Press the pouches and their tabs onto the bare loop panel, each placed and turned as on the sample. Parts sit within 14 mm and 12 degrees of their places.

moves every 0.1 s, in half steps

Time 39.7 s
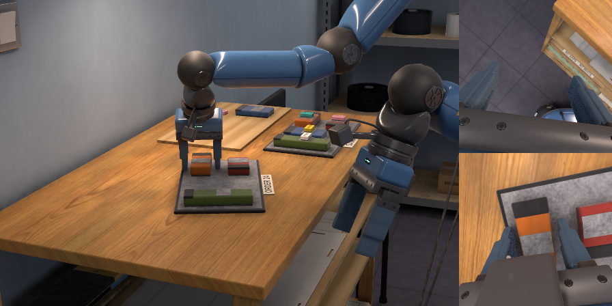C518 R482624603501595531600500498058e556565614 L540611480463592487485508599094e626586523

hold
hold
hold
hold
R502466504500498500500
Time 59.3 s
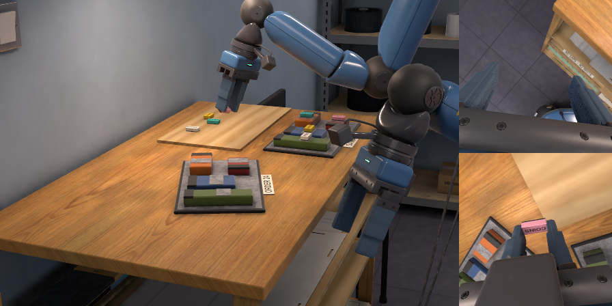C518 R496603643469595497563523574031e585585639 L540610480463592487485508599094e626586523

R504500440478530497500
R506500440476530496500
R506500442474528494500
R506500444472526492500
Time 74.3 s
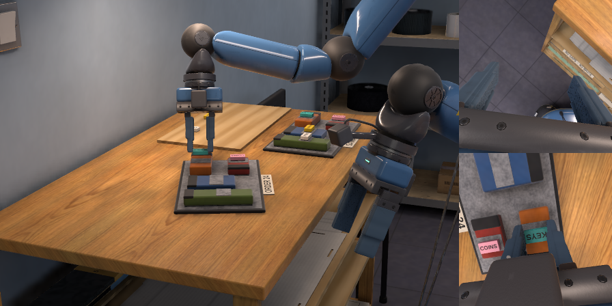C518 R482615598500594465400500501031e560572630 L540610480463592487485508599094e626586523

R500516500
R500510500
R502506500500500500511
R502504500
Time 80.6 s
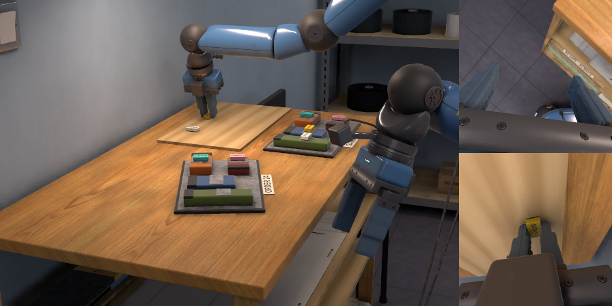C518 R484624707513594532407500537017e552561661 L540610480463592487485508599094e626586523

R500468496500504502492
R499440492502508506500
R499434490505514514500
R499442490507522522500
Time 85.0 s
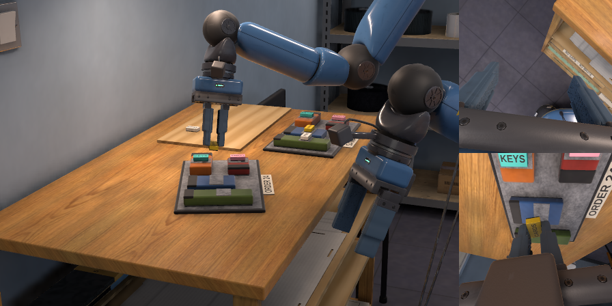C518 R489606580493594467598512513017e566574622 L540610480463592487485508599094e626586523

R507520460495522480500
R504516470497518486500
R503510484499510492500
hold
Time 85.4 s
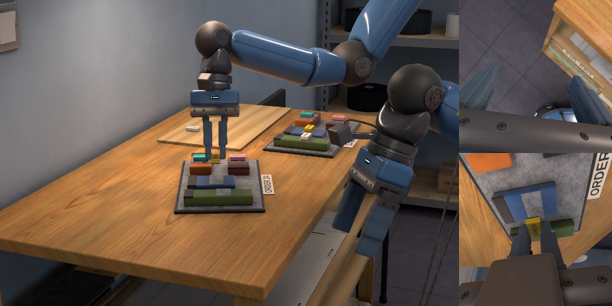C518 R490610573500594466600500499017e564572619 L540611480463592487485508599094e626586523

hold
R500498502
hold
hold
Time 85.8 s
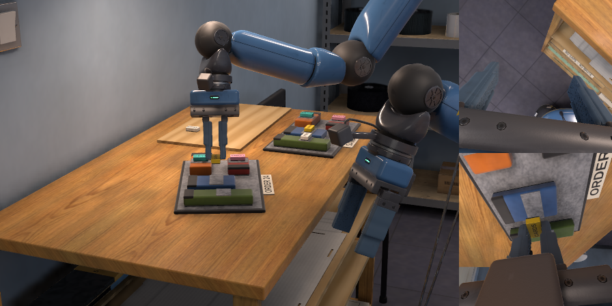C518 R490610573500594466600500499017e564572620 L540610480463592487485508599094e626586523

R500514500
R500530500
R500532500
R500524500
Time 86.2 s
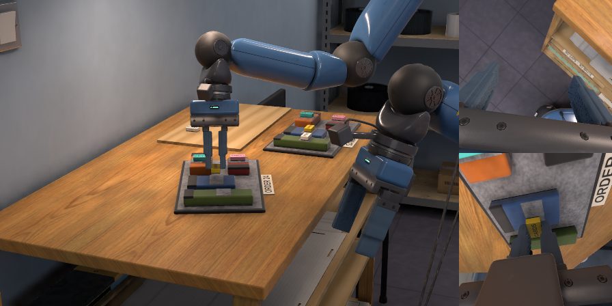C518 R490615573500594466600500499017e564573620 L540610480463592487485508599094e626586523

R502518500
R502514500
R500510500
R500508500500500500511
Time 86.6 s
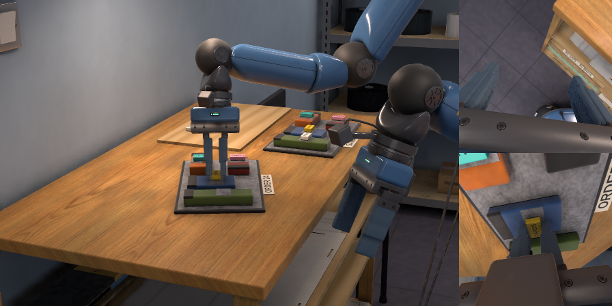C518 R490618573500594466600500499017e565573620 L540610480463592487485508599094e626586523

hold
hold
hold
hold
hold
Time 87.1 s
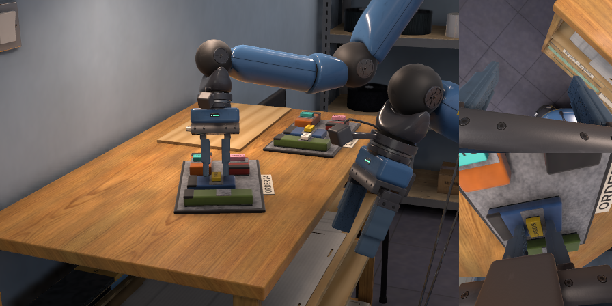C518 R490619573500594466600500499028e565573620 L540610480463592487485508599094e626586523

R500488500
R498480500
R488484495
R479492491
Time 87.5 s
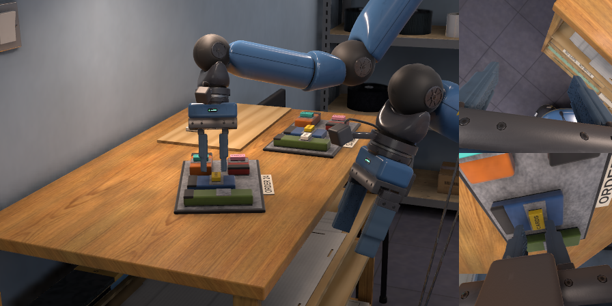C518 R489616573500594466600500499028e564572619 L540610480463592487485508599094e626586523

R479500491
R484506497
R492512499
R498516502
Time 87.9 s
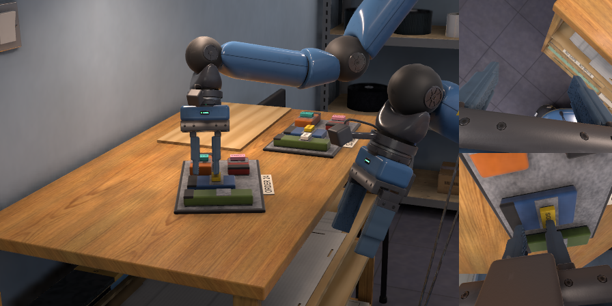C518 R485617572500594466600500499029e560570618 L540611480463592487485508599094e626586523

R502514502
R500514502
hold
hold
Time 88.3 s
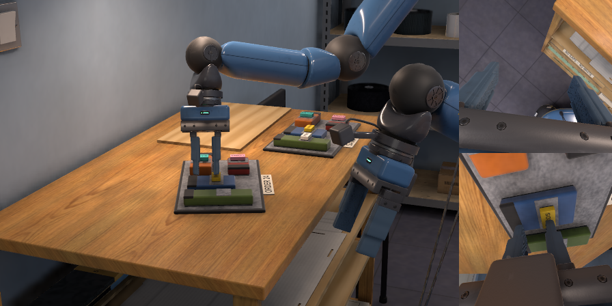C518 R485617572500594465600500499028e560569618 L540610480463592487485508599094e627586523

R499484508502498502500
R499456514502496506500
R495442522503490516500
R496446532506486526500
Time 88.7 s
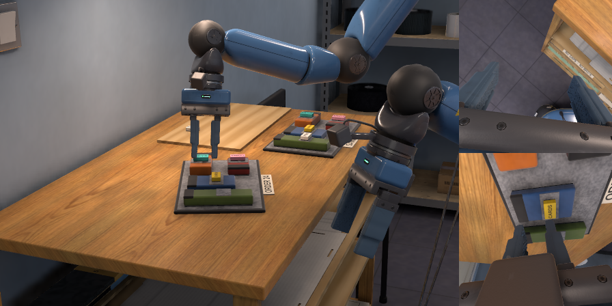C518 R484608576494594467600508505028e561571619 L539611480463592487485508599094e626586523

R495460540508484531500
R493474550512484529503
R490488560518484527500
R490498569522484525505
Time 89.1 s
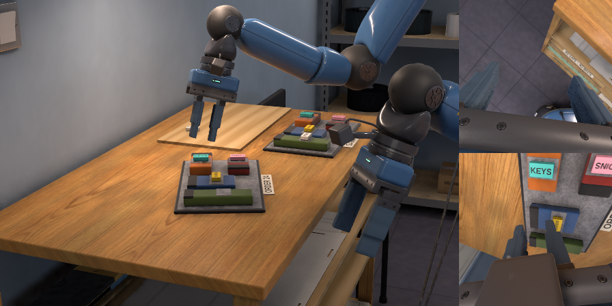C518 R483603587476594476594529519028e567575623 L540610480463592487485508599094e626586523

R493500578523482519500
R495500586523480515507
R494500596523476511500
R493500604522472507500
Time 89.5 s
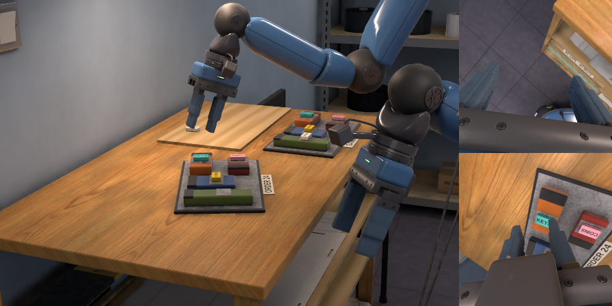C518 R481603605469594486586534537036e572579628 L540610480463592487485508599094e626586523

R493500608520470507500
R493500608518470505504
R495500606518470503500
R495500606520470503500
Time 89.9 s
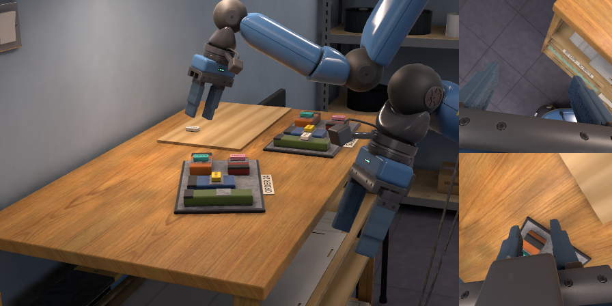C518 R480603631468594493572530563040e572579636 L540610480463592487485508599094e626586523

R495500608522470505500
R495500606522470503500
R496502602524472502500
R494506600526474500500
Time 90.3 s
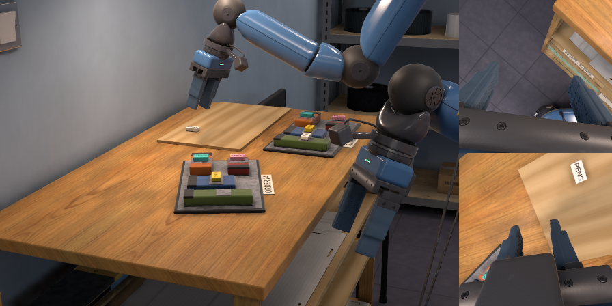C518 R479604652466594500557521580040e572579643 L540610480463592487485508599094e626586523

R494514594526476498500
R497520586524476498500
R500520570520480495500
R499518552516486495500
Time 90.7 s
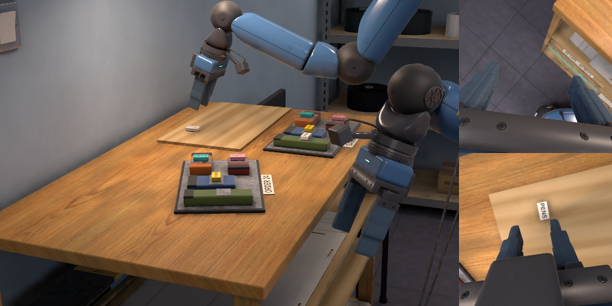C518 R478608671468594511542504591040e571578647 L540610480463592487485508599094e626586523

R498510528510492497500
R501504508
hold
hold
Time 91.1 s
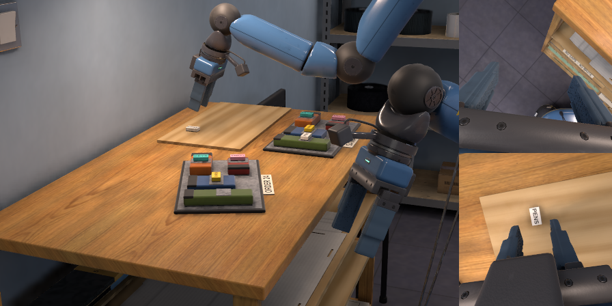C518 R478609674469594514539500592040e570578648 L540610480463592487485508599094e626586523

hold
hold
R492522503
R484546507498500502500
R484550507
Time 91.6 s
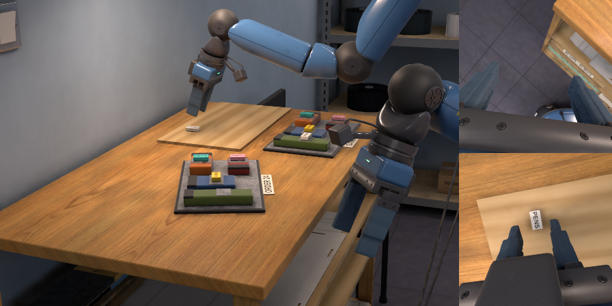C518 R476614675468594513539500592040e570577648 L540610480463592487485508599094e626586523

R486542507
R490536505
R492528503
R496514502
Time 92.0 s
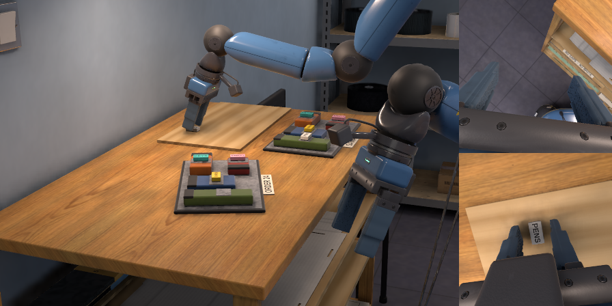C518 R473623676468594513539501592040e569577649 L540610480463592487485508599094e626586523

hold
R500500500
R500500500500500500468
hold
hold
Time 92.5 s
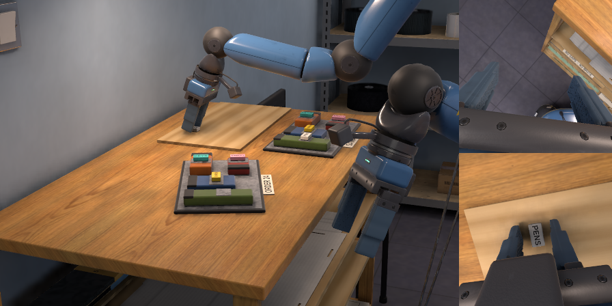C518 R473623676468594513539501592033e569577649 L540610480463592487485508599094e626586523

hold
hold
hold
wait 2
R500468496500498500500
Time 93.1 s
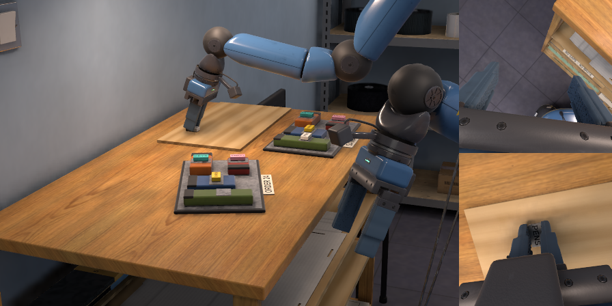C518 R473623676468594513539501592017e569577649 L540610480463592487485508599094e626586523

R503434490500492500500
R503422482500478500500
R504426472500468500500
R505442458500464500500
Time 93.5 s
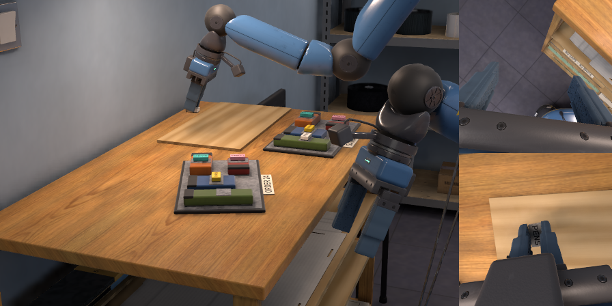C518 R473610673466594509528501596017e568576649 L540610480463592487485508599094e626586523

R508460442500462498500
R511480427502462498500
R511494415502462500500
R514500411504462498500
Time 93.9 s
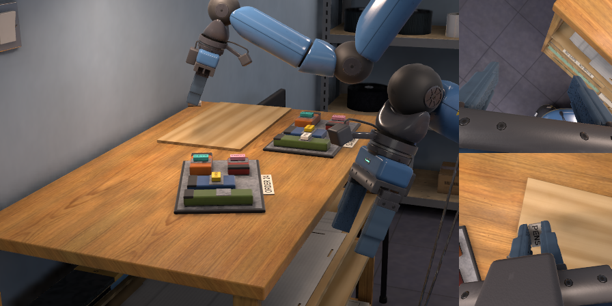C518 R475602659465594501500499600017e569577645 L540610480463592487485508599094e626586523

R514498409506462498500
R514500409506464500500
R516502411504464500500
R514500411504462500500
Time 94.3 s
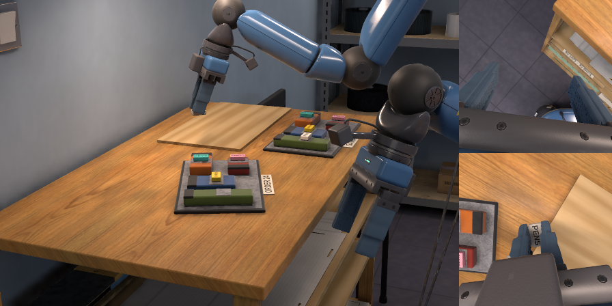C518 R478603639466594495472495596017e572579638 L540610480463592487485508599094e626586523

R514500409506462500500
R514500409506462500500
R514498409504464502500
R514498411504464502500
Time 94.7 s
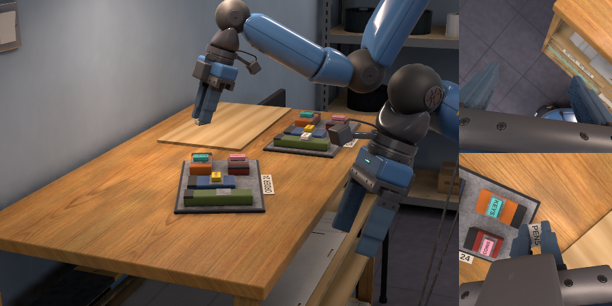C518 R482602616468594489443490581017e573580632 L540610480463592487485508599094e626586523

R516500411506462502500
R516500411504462502500
R514498411502464502500
R514498411500464500500
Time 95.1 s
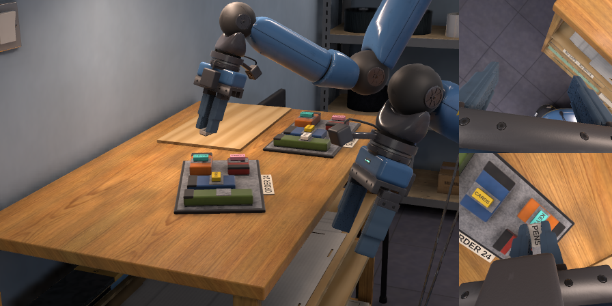C518 R485602596471594484422486561017e573579626 L540610480463592487485508599094e626586523

R516500411498462500500
R516498413494462498500
R517500415492464494500
R517504419493464492500
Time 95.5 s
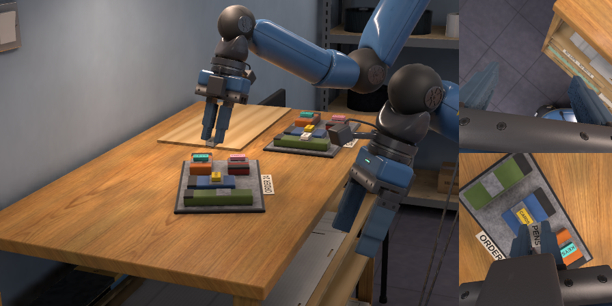C518 R488603577479594473408490537017e570576620 L540610480463592487485508599094e626586523

R517508423493464490500
R517512425495466490500
R517518429497466490500
R514520439499470492500
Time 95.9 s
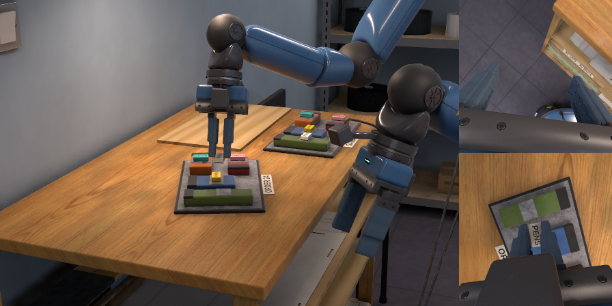C518 R492606560495594466401499511017e565571613 L540610480463592487485508599094e626586523

R511518453498478496500
R506510476498488500500
hold
R500498502500500500500
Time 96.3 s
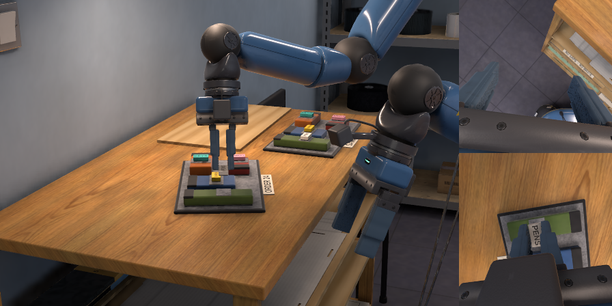C518 R494608553500594465400500500017e563569610 L540611480463592487485508599094e626586523

hold
R500502500
R500516500
R500530500
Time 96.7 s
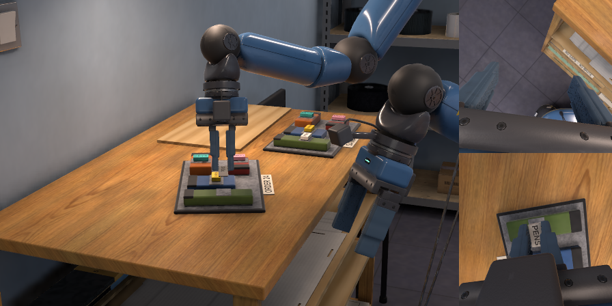C518 R493609554500594465400500500017e563569610 L540610480463592487485508599094e626586523

R500530502
R500524502
R500518502
R502516500
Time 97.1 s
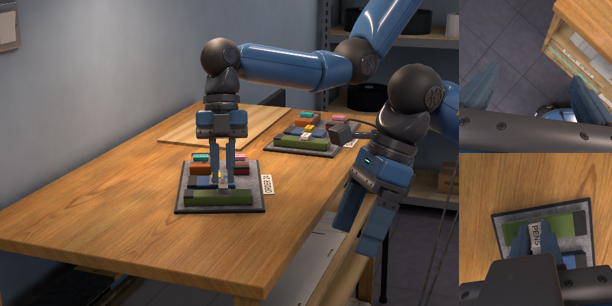C518 R493615554500594465400501500017e564570611 L540610480463592487485508599094e626586523

R500510500
R500506500502500500511
hold
hold
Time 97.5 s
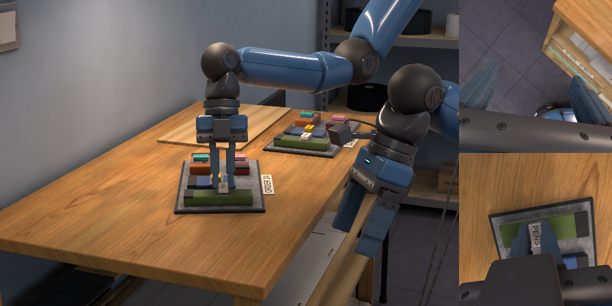C518 R493617554500594466400500500017e564570611 L540610480463592487485508599094e626586523

hold
hold
hold
hold
hold
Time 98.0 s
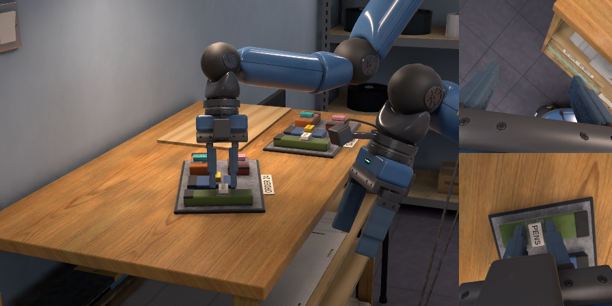C518 R493617554500594466400500501028e564570611 L540610480463592487485508599094e626586523

R502492500
R504484500
R512486495
R521492489
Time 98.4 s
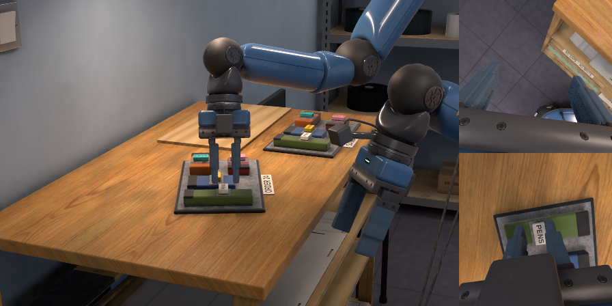C518 R495615553500594466400500501028e564570611 L540610480463592487485508599094e626586523

R520500493
R516506497
R508514499
R504518500
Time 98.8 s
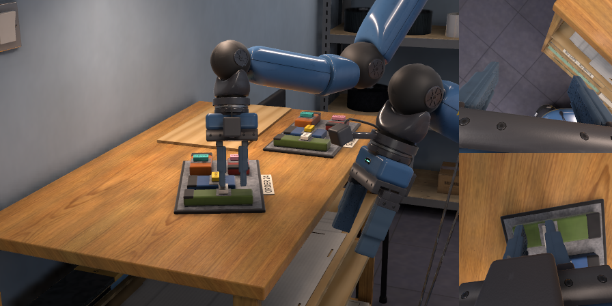C518 R498616552500594466400500501027e567572611 L540610480463592487485508599094e626586523

R502514502
hold
hold
R506484494500502498500
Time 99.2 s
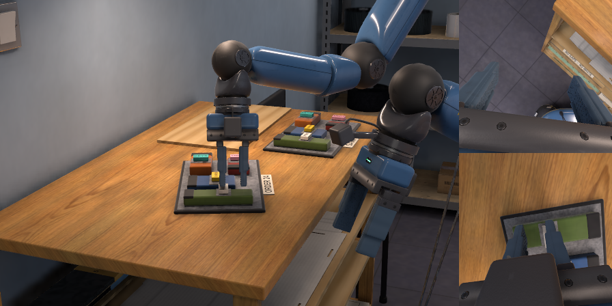C518 R498616552499594466400499501028e567572611 L540610480463592487485508599094e626586523

R515454485500502502521
R528434468501502512500
R543432453503502518540
R558444438503502516540
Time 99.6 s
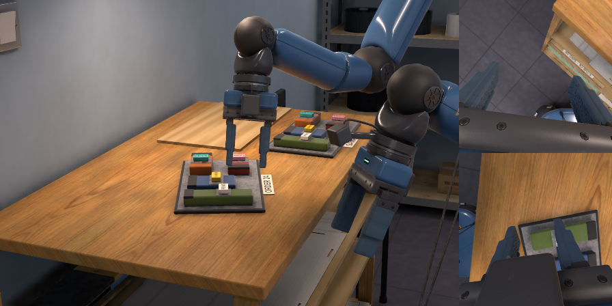C518 R504604546491594467400492502049e572574608 L539611480463592487485508599094e626586523

R565460430503502510540
R565468428502502504530
R563468430502500504500
R562470432504500506500
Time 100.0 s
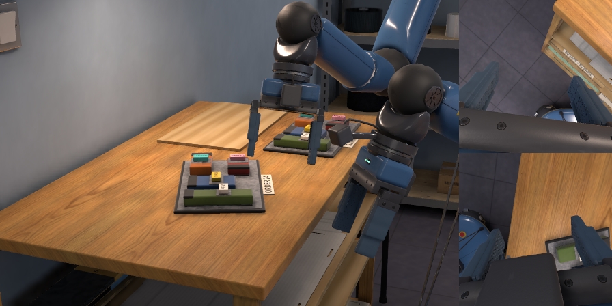C518 R520595528485594469401485503093e578574601 L540611480463592487485508599094e626586523

R562470434504502506500
R554474445504502504500
R541480458504500504500
R521490477
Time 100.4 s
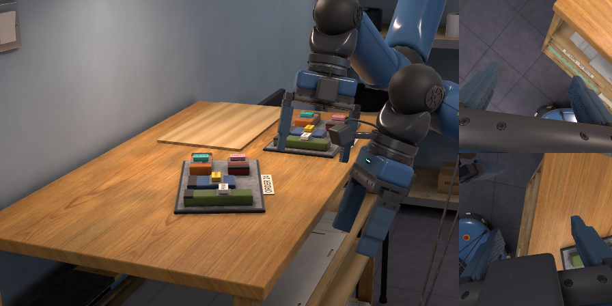C518 R530591518481594472402481504093e582571593 L540610480463592487485508599094e626586523

hold
hold
hold
hold
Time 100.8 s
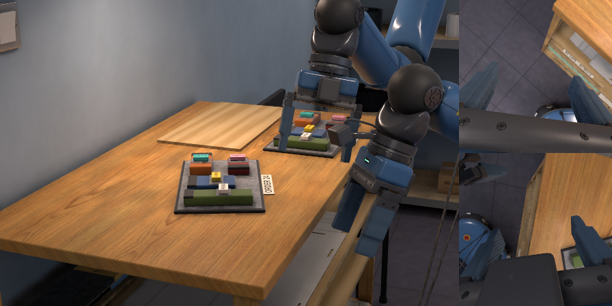C518 R530590517481594472402481503093e582571592 L540610480463592487485508599094e626586523

hold
hold
hold
hold
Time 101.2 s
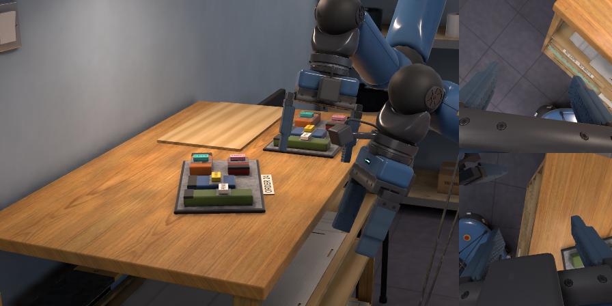C518 R530590517481594472402481503093e582571592 L540610480463592487485508599094e626586523

hold
hold
hold
hold
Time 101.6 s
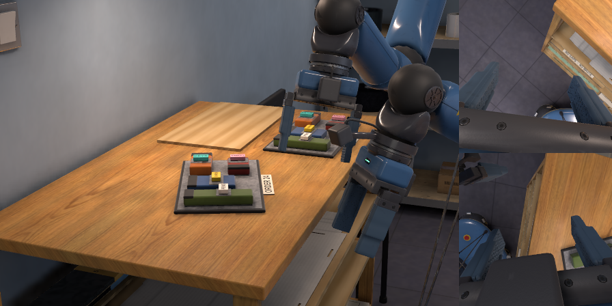C518 R530590517481594472402481503093e582571592 L540610480463592487485508599094e626586523

hold
hold
hold
hold
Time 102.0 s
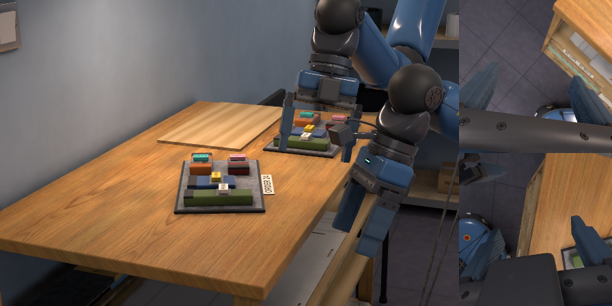C518 R530590517481594472402481503093e582571592 L540610480463592487485508599094e626586523

done
